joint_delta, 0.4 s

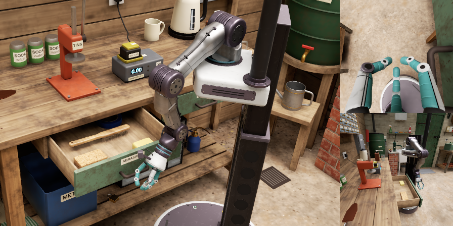R joints -54 106 101 -67 132, 269 284 747, 39 52 -76, 30 -85 -43, 19, tips 0 -16 123, 14 8 123, -14 8 123. Torso joints 796. Camera 75 1545 1865, 8 -84 -54, -99 -15 8

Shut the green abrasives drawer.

R555528489453432501t500500500i500500500m500500500
